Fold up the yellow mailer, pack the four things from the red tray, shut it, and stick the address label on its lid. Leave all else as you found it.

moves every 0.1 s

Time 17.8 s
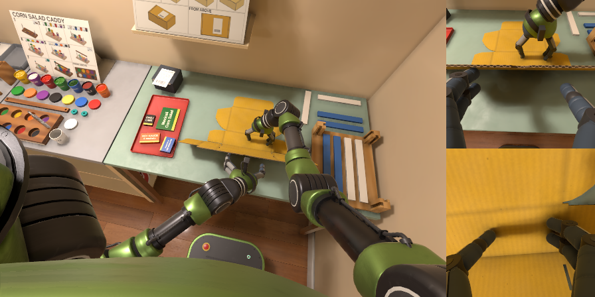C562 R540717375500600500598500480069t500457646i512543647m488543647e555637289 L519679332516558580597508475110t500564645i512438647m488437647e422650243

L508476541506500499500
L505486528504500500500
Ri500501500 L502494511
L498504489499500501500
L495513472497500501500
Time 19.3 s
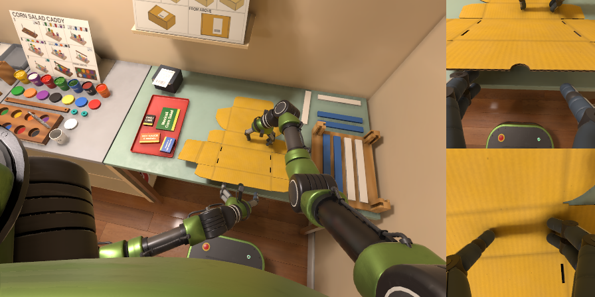C562 R540718375500600500598500480071t500455646i512543646m488543646e555637289 L514708311514569571597506475110t500564645i512437647m488437647e411647246

L500539500495497491500
Rt500499500m500500501 L501527507497496487500
L501514508499497489500
L500505504500498493500
hold
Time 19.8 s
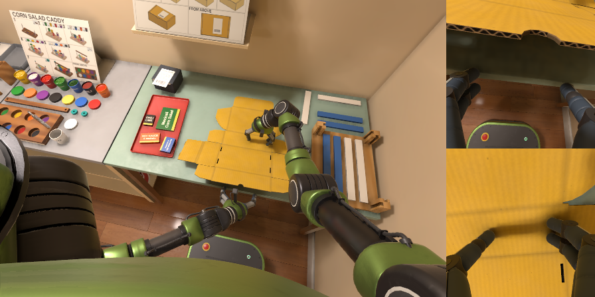C562 R540718375501600500598499480071t500455645i512543647m488543647e555637289 L515719312521570569597492479110t500564645i512437647m488437647e414648244

Rt500500501
hold
R501502498t500499500m500501500
R500489497t500499500m500501501
R499475494t500496499i500505500m500505500
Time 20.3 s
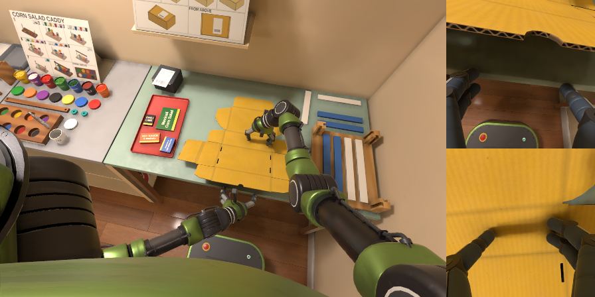C562 R540717374500600499598500480071t500455646i512543647m488544647e555638288 L514719312521570569597491479110t500564645i512437647m488437647e414648244

R496469486t500497500i500504500m500504500
R493474475t500496500i500505500m500504500
R491483469t500496500i500504500m500504500
R490488468t500496500i500504500m500504500
R490496468t500495500i500505500m500505500 L501500499
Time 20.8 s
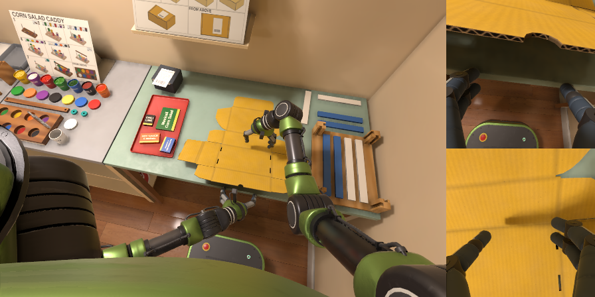C562 R537707365500600500598500480083t500449646i512550647m488550647e554645275 L514719312521570569597491479110t500564645i512437647m488437647e413648244

R490503468 L501500500
R492514470i500502500
R495522475
R497524483
R499522491 L500498499
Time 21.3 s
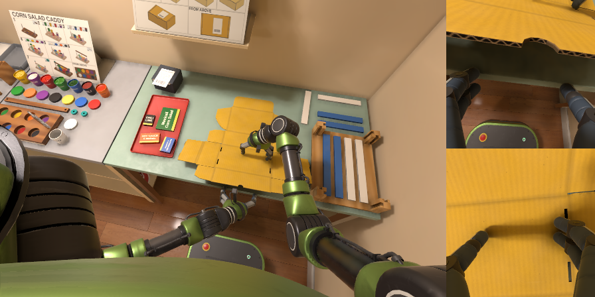C562 R534713353500600500598500480090t500446646i512553647m488553647e553650264 L515719312521570569597491479110t500564645i512437647m488437647e414648244

R499520496 L498490503502497501500
R500518497 L496481508504493503500
R500515497 L499471514506492505500
Rm500499500 L503467519507492507500i500499499
L507470525508497509500
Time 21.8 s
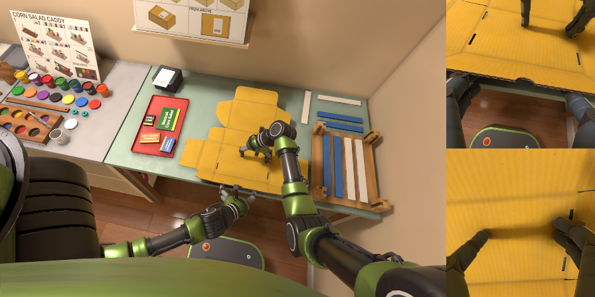C562 R534717354501600500598499480090t500446645i512553647m488554646e553650265 L514711317512566574599497487110t500564645i512437647m488437647e414648246

L508476530508501510500
Rm500499501 L507486536507506507500
Rm500499501 L507495538507509504500
Rm500499501 L506506537507509500500
L505511532506507498500
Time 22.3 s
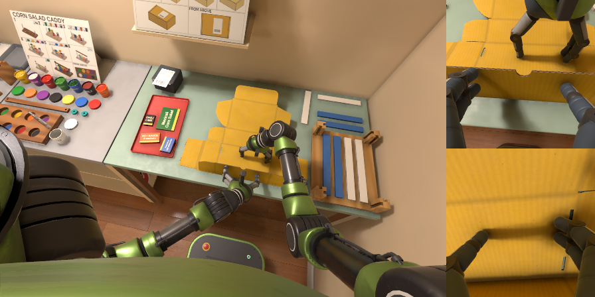C562 R534718354501600500598499480090t500446645i512553646m488553646e553650265 L517706331513559580597509478111t500564645i512436646m488437647e423651245

L503510522504504498500
L501505510502501499500
Ri500501500m500498501 L498499493499497501500
L496494480496494502500t500499501
L494496470494491501500
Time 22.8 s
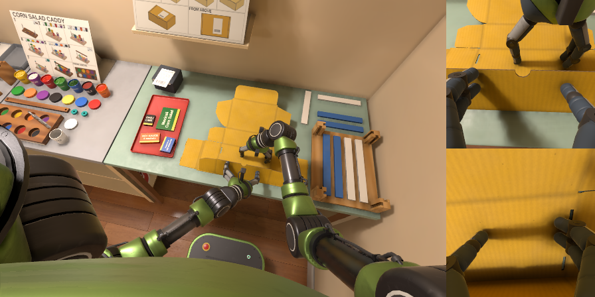C562 R534718353501600500598499480090t500446645i512553646m488553646e553650265 L518707333514557581597509477111t500565645i512436646m488437647e424651244

L493500466494489499500
Ri500501501 L493505466494490496500
L494509470495492495500
L496508480497495495500
hold
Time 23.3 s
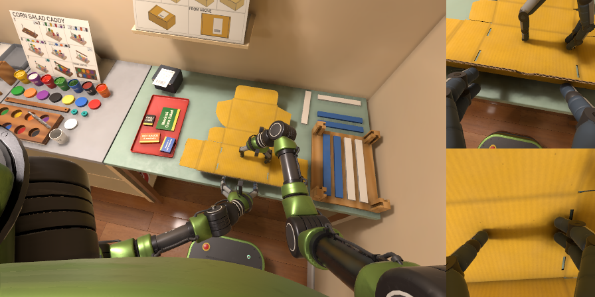C562 R534718353501600500598499480090t500446645i512553647m488553647e553650265 L515709319507563577599503489111t500564646i512436646m488437647e416649248

L500501497499499499500
Rm500497501 Lt500500499
hold
Ri500501500
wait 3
L501501501
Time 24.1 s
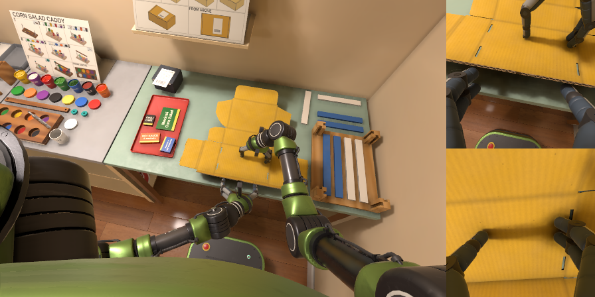C562 R534718353501600500598499480090t500446645i512553647m488553647e553650265 L514709318507564577599502490110t500564645i512436646m488437647e416649248

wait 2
L500500500
Rm500496500
hold
L492499501497497501500t500501500
L477498502491493502500
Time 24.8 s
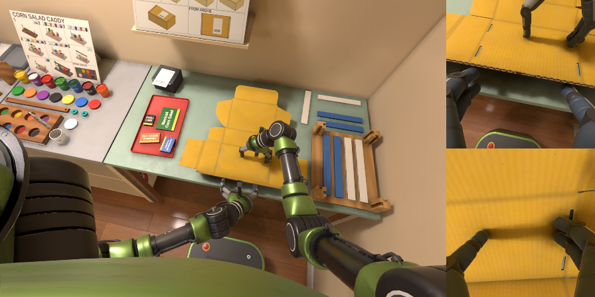C562 R534718353501600500598499480090t500446645i512553646m488553646e553650264 L514709318506565576600502490111t500564645i512436646m488437647e416649248

Rt500501500i500502500 L462496503485488504500t500502500i500499500m500498500
L454495504481486504500
Rm500496501 L451495504480485504500t500502500i500498500m500498500
L450496505479485503500
Ri500502501 L449497505479485501500t500502500i500498500m500498500
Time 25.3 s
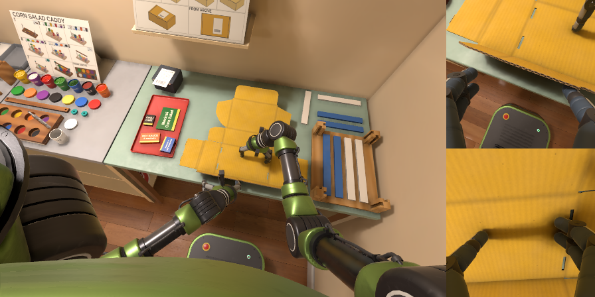C562 R534718353501600500598499480090t500446645i512553646m488554646e553650264 L494708320488583555599508509116t500567645i512435646m488435647e416647236

L448497505479486500500
L448498505480487498500t500502500i500498500m500498500
Rt500500501 L448499504481487497500
Rm500495501 L449501504483488495500t500502500i500498500m500498500
L451501503484489493500t500501501
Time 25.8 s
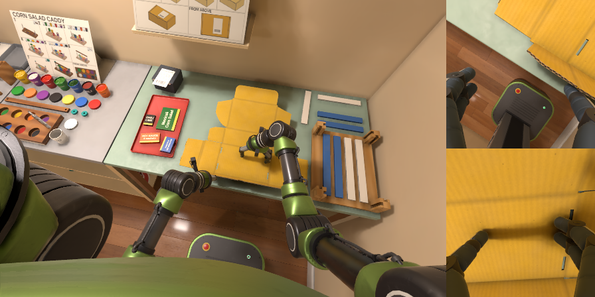C562 R534718354501600500598499480090t500446646i512553647m488553647e553650265 L470708322483596525596510526121t500570645i512432646m488432646e432647223

L461501506488491493500t500504500i500496500m500496500
L477499513492493496500t500503500
L490498518494495498500t500506499i500494499m500494499
Rt500501500 L498497521495496499500t500505499
L502498521495496499500t500508497i500494498m500494498
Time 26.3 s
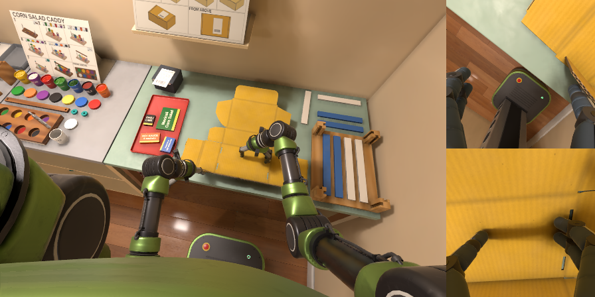C562 R534718353501600500598499480090t500446646i512553647m488553647e553650265 L460707327489599510594507534126t500576645i512425645m488425646e444650230

Rm500495501 L507499519493494499500t500507497
L512501516490491498500t500508496i500495497m500495497
L517503513487489497500t500508495i500495497m500496497
Ri500502500 L524504509485487496500t500507495m500496497
L531503505483486496500t500506496
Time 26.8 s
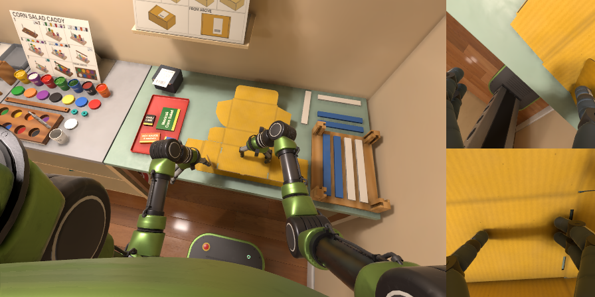C562 R534718353501600500598499480090t500446646i512553647m488554647e553650264 L466708333492599492589511545126t500584641i512419642m488419642e444654244

L537503497482485496500
L539504489483486496500
Rm500494501 L536506480484488495500
L530507472486489494500t500500499i500499500
L521506473490492494500t500499500
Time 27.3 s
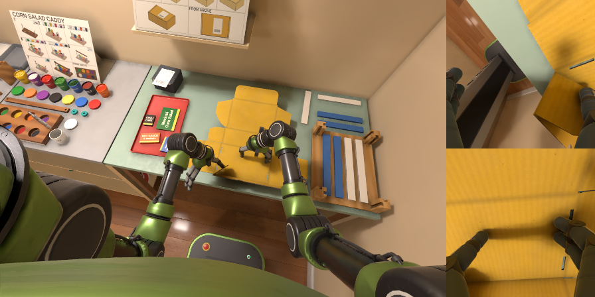C562 R533718353501600500598499480090t500446646i512553647m488553647e553650264 L482710327503594467579519559126t500588638i512417641m488417641e444655252

L512503482494496496500t500498501
Rm500494500 L500498499
L488493517499500499500t500498502
L475489525499499499500t500498502m500499500
L463488524497497499500t500497502
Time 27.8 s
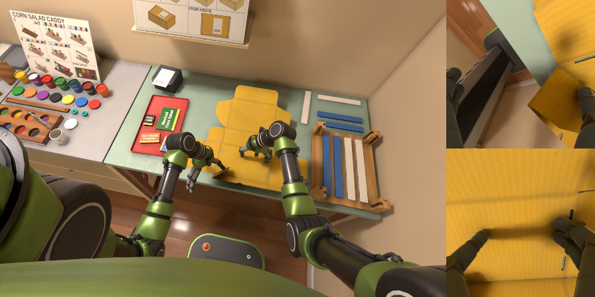C562 R533718353501600500598499480089t500446645i512553647m488552646e553650264 L481709327508592462577519561126t500586639i512417641m488417641e445655254

L460488520495496498500t500502498i500496497m500496497
Ri500503500m500495501 L465488518492495497500
L473488518491494496500t500506495i500494495m500494495
L479488518490494496500t500505496i500495496
Rm500496501 L482490521490494496500t500507495i500493495m500493495
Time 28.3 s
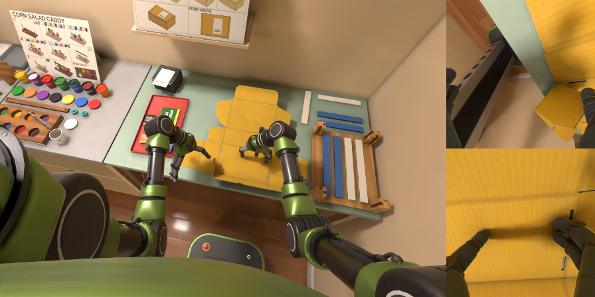C562 R534718353501600500598499480089t500446645i512553646m488552646e553650264 L466703336516586452573522565126t500590636i512412637m488411637e446655265

L485493525490494495500
L489497533490493494500t500506496i500493496m500493496
L495503541490493493500
L499507548490493493500t500505496i500494496m500494496
L502509551491493492500t500504497
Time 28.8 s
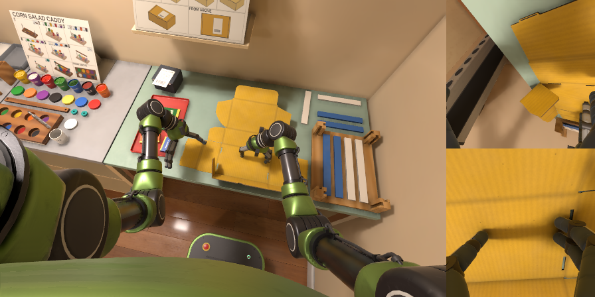C562 R534718353501600500598499480089t500446645i512553646m488552646e553650264 L463703351529575441569526568126t500598631i512403632m488404632e443651287

Rm500496501 L503511550491493492500t500505496i500495496m500494496
L502514547492493493500i500496497
L503519536494494495500
L503527520
Rm500497501 L504527506500497500500t500503498
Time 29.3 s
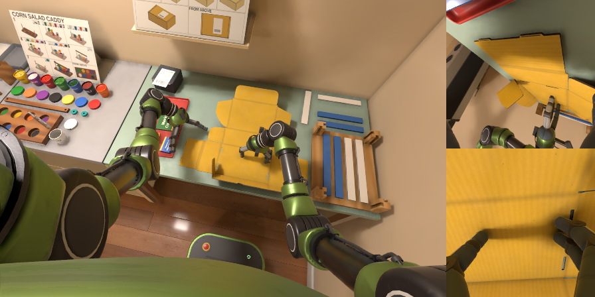C562 R534718353501600500598499480089t500446645i512553646m488553646e553650263 L464710370542565436565528571126t500600629i512400630m488398629e439637313

Ri500502500 L503518499
L505508498501499500500
L510502497
L516496494498500498500
Rt500499500 L520489488496499494500
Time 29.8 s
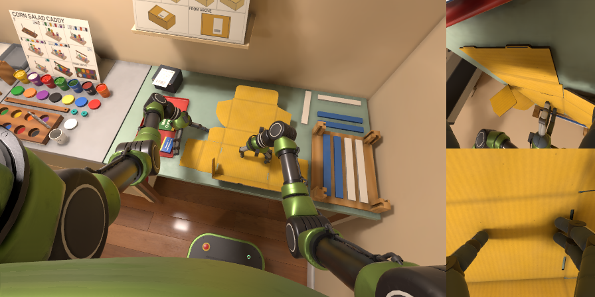C562 R534718353501600500598499480089t500446645i512553646m488553646e553650264 L467714369543564437564528572126t500603627i512400630m488398629e440637314

L519483480495499491500
L516478469495499489500
L518479463496500490500
L524484461498500492500
L534492468
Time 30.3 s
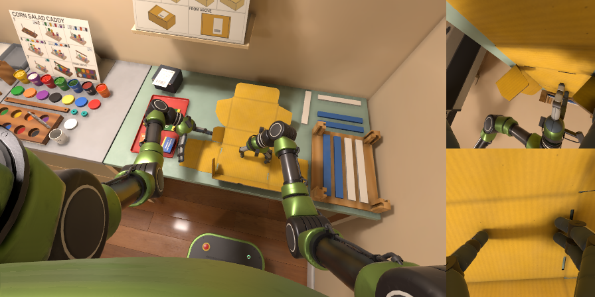C562 R534718353501600500598499480089t500446645i512553646m488553646e553650264 L476706357552554434566523571126t500604626i512400630m488398629e443646299

L542501476499500499500t500499501
Ri500501500 L544510487499500501500t500498501
L542519495
Ri500501501m500498502 L532519500500500501500
L518513500
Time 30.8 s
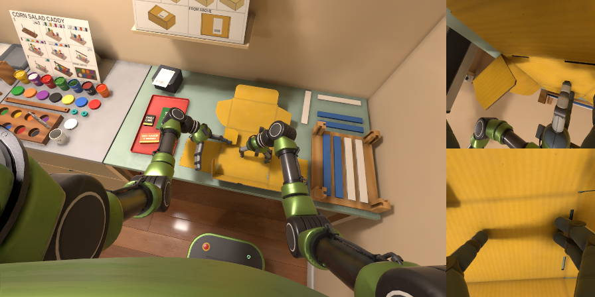C562 R533718353501600500598499480089t500446645i512553647m488552647e553650264 L493711351552553433566524571126t500600629i512400630m488398629e448648294

L507505500t500502498
Lt500503497
Ri500501500 Lt500504497
Rm500499501 Lt500504496
Rm500499500 Lt500504496
Ri500501499 Lt500503497
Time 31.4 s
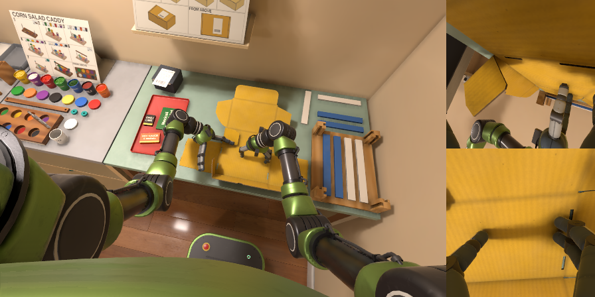C562 R533718353501600500598499480089t500446645i512553647m488552647e553650264 L495712351552554434566524571126t500600629i512400630m488398629e448648294

L493494500t500505496
L480484499t500506495
L466478501
Rt500499501 L458478504
Rm500500501 L461484507501502500500t500497503i500501501m500501501
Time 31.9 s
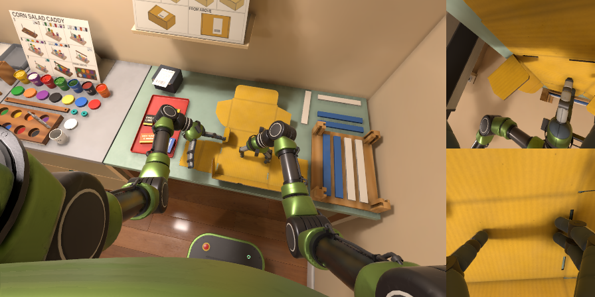C562 R534718353501600500598499480090t500446646i512554646m488552646e553650264 L483705352552554434566523571126t500606624i512399630m488398629e445649292

L473490507505503499500t500491508i500506505m500506505
Ri500499500 L483493506509505498500t500494505i500504503m500504503
L489494505512506497500t500495503i500505502m500505502
Rt500499500 L491494504513507497500t500491506i500503501m500509505
L493494503514507497500t500496502i500504501m500504502
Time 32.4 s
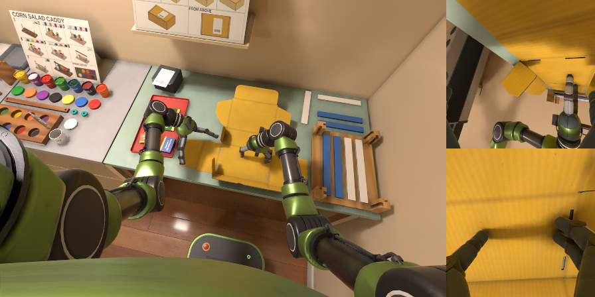C562 R534718353500600500598500480089t500446646i512553646m488552646e553650264 L475702355549562439572510568126t500595633i512406634m488407634e443649293

Rm500501501 L495493503514508497500t500490507i500505503m500505503
L496493503515509496500t500498501i500505503m500504502
Rt500499499 L497493503515510496500t500494505i500505504m500510507
L497492503515510496500t500494504m500505504
Rm500501501 L498492503515510496500t500492506i500511508m500510507
